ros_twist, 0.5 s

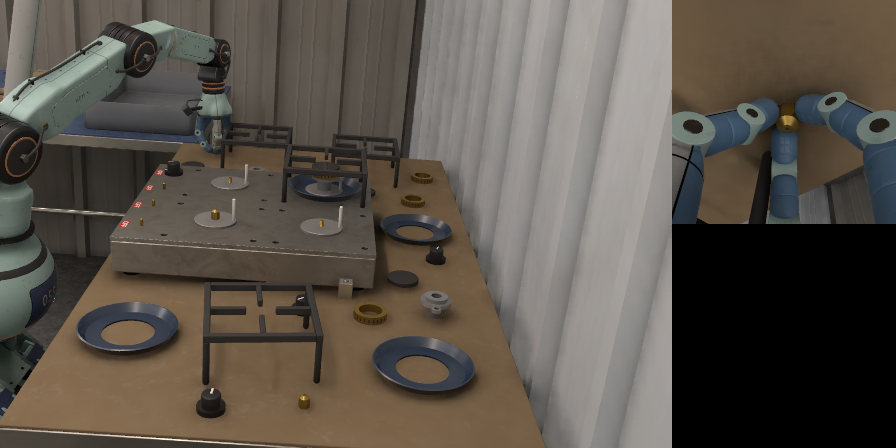R 283 612 16, 6 -3 -100, -31 95 -4, 12, tips 0 -13 147, 15 9 147, -11 7 147. Base. Camera 593 -1475 659, 1 93 -37, 100 2 7

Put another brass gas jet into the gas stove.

twist: {linear: {x: 0.000, y: 0.000, z: 0.000}, angular: {x: 0.00, y: 0.00, z: 0.00}}
gripper: {position: 0.000}
thumb: {thumb_x: 0.000, thumb_y: 0.024, thumb_z: -0.014}
index: {index_x: -0.029, index_y: -0.018, index_z: -0.018}
middle: {middle_x: 0.030, middle_y: -0.018, middle_z: -0.022}
cmd_vel: {linear: {x: 0.000, y: 0.000}, angular: {z: 0.000}}
